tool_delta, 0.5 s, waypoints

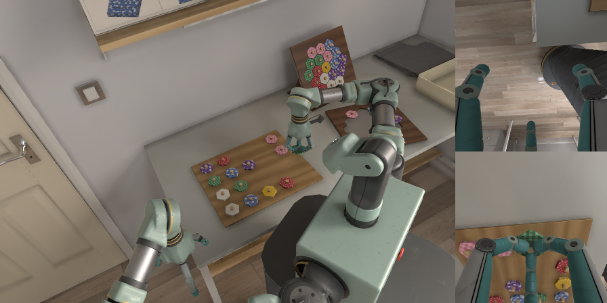R 159 920 913, 0 100 -1, -16 -1 -99, 8, tips 0 -12 132, 10 5 132, -11 6 132. L -228 822 410, 0 100 0, 62 0 79, 142, tips 0 82 147, 71 -41 147, -71 -41 147. Base. Camera 1781, -10 70 71, 99 14 0

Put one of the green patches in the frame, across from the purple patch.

R673362501500501469492t500505497i493496495m507496495 L500500500 B500500500
